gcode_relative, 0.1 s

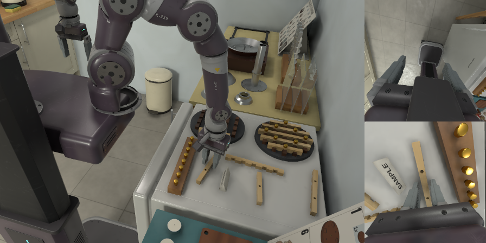R 180 -444 24, 0 1 -100, 25 97 1, 27. L 387 147 231, 0 0 -100, 0 -100 0, 94. Base. Camera -475 -504 704, 76 19 -62, 27 -96 3

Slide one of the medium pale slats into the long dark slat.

T1 G91 G1 X0.0 Y0.3 Z-0.3 A-0.1 B0.0 C0.0 S27.3
